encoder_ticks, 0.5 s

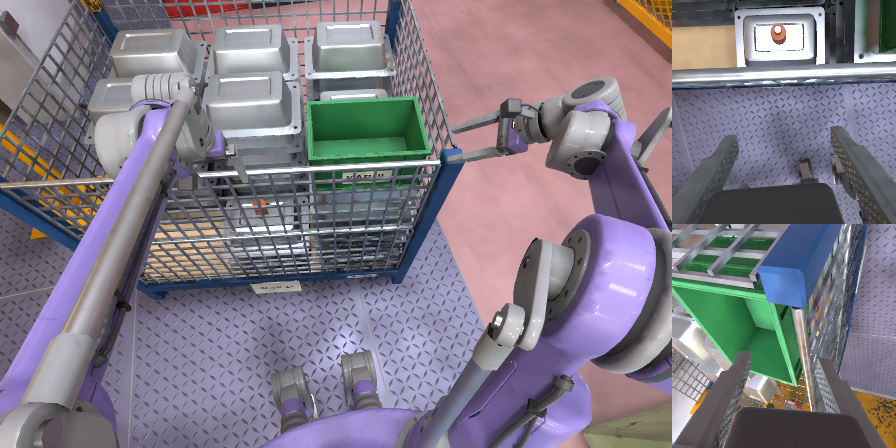R joints 41 12 106 51 83 59, 440 -371 926, 48 50 -72, -87 38 -31, 56. L joints -7 7 95 -1 70 1, 475 119 909, 17 -2 -98, -11 -99 0, 80. Torso joints 207. Camera 26 -15 1464, 47 -11 -88, -23 -97 0
2518,2187,3257,2633,2993,2720,56,1971,2131,3129,2031,2840,2057,80,207

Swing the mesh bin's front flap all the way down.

2518,2185,3245,2637,2990,2717,56,1971,2129,3116,2030,2835,2058,80,187
